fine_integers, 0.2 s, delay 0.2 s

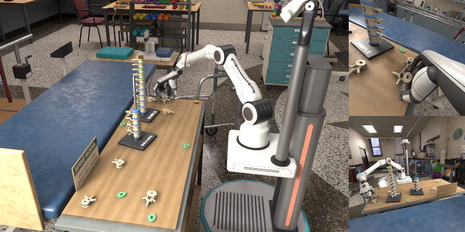R 612 -392 19, -4 34 -94, 99 13 1, 22, tips 23 35 155, 24 96 156, 9 61 99, -14 57 89, -30 57 80. Base. Camera 225 1431 903, 15 -87 -48, -98 -18 0
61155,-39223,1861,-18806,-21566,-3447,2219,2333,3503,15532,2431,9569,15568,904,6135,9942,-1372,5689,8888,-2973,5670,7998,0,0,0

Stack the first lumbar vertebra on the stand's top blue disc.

61230,-39020,3762,-18851,-21403,-3463,693,2401,4098,15265,2501,8982,15452,905,6141,9206,-1460,5802,8239,-2965,5789,7585,-2,16,-1
